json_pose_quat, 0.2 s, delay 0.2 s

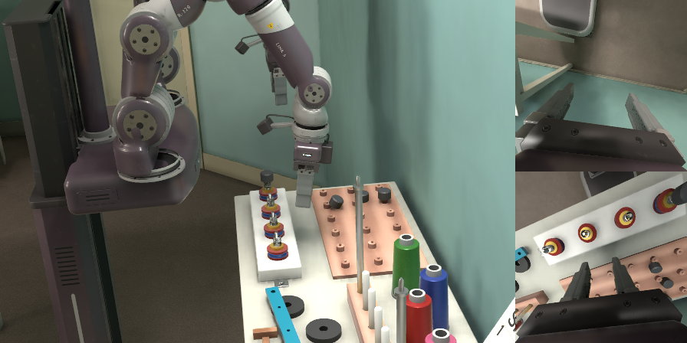R 350 -212 85, -13 3 -99, 20 98 0, 41. L 358 314 121, 0 0 -100, 0 100 0, 94. Base. Camera 199 -1622 776, 4 91 -41, 99 -8 -7
{"right": {"position": [0.350, -0.212, 0.085], "rotation": [0.065, -0.099, -0.993, -0.009], "gripper": 0.041}, "left": {"position": [0.358, 0.314, 0.121], "rotation": [0.000, 0.000, -1.000, -0.001], "gripper": 0.094}, "base": [0.000, 0.000, 0.000]}

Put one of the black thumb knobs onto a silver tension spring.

{"right": {"position": [0.402, -0.139, 0.065], "rotation": [0.109, -0.167, -0.980, -0.022]}}
